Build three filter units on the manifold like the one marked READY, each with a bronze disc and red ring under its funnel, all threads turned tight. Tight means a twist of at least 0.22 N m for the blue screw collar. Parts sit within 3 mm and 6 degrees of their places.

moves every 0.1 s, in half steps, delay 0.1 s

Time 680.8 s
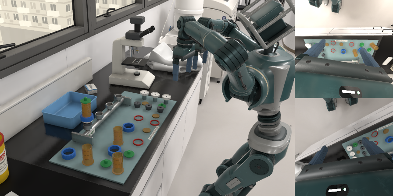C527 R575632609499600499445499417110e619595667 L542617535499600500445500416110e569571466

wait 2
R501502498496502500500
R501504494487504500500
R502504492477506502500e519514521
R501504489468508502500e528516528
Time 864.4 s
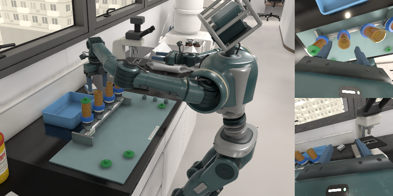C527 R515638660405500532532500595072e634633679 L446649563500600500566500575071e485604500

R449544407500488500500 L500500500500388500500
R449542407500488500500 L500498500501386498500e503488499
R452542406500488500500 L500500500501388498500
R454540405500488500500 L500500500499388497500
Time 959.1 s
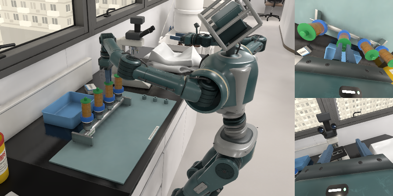C527 R546617705414500550550500586072e667616664 L456650588500600500478500402012e487604520

L500506500498500499512
L500504500
hold
L500496500
L500490500
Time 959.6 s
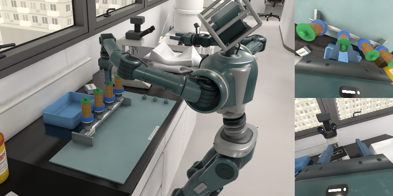C527 R546617705414500550550500586072e667616664 L456651588500600499478499402024e487605520

L500480500
L505470498
L524460492
L548456482
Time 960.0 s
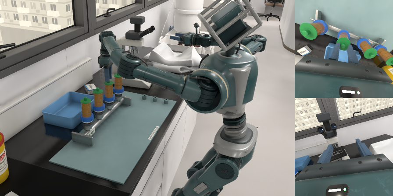C527 R546617705414500550550500586072e667616664 L456647588500600500478500402024e487603521

L567456474e502470452
L581460469e505470446
L584466467e505476451
L583470469e505484455
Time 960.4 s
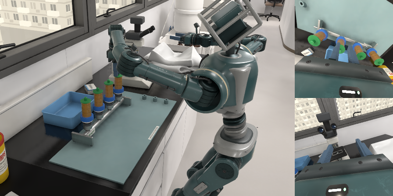C527 R546617705414500550550500586072e667616664 L469638583499600500479500402024e488597512

L573476472e506484467
L558484478
L535502489
L513516496
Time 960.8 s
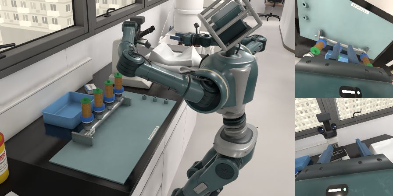C527 R546617705414500550550500586072e667616664 L485633577499600500479500402024e489594504

L501518498
L500510500
hold
hold
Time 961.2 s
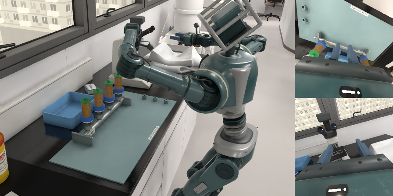C527 R546617705414500550550500586072e667616664 L486636577500600500479500402024e488595503

hold
hold
hold
hold
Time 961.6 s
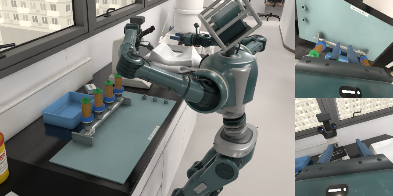C527 R546617705414500550550500586072e667616664 L486636577500600500479500402024e488595503

hold
hold
hold
hold
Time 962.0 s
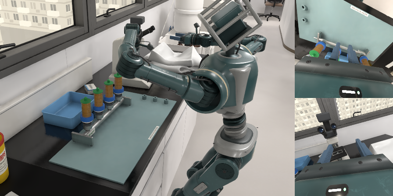C527 R546617705414500550550500586072e667616664 L486636577500600500479500402024e488595503

done
